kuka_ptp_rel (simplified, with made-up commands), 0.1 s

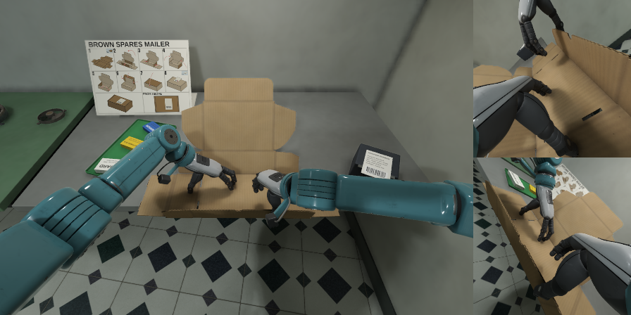R joints 71 37 -91 109 28 -58 63, 495 -78 869, 8 3 -100, 91 41 9, 70, tips 15 5 125, 21 90 126, 4 90 125. L joints 61 7 -42 38 73 -69 -73, 583 77 811, 1 -1 -100, -13 99 -2, 96, tips 17 18 120, 21 -107 123, 3 -115 121. Torso joints 320. Base. Head 0 45. Camera 143 0 1379, 71 0 -70, 0 -100 0

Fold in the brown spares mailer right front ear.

R: PTP_REL {A1 2.95, A2 1.19, A3 -1.16, A4 1.99, A5 3.37, A6 0.15, A7 -1.72}
R: GRIP(90.3)
R: SET_thumb({thumb_x -0.1, thumb_y -6.4, thumb_z 0.0})
R: SET_index({index_x 0.0, index_y 6.2, index_z 0.0})
R: SET_middle({middle_x 0.0, middle_y 6.1, middle_z 0.0})
L: SET_thumb({thumb_x 0.0, thumb_y 2.0, thumb_z -1.0})
L: SET_index({index_x 0.0, index_y -1.2, index_z -0.6})
L: SET_middle({middle_x 0.9, middle_y -1.6, middle_z -0.9})
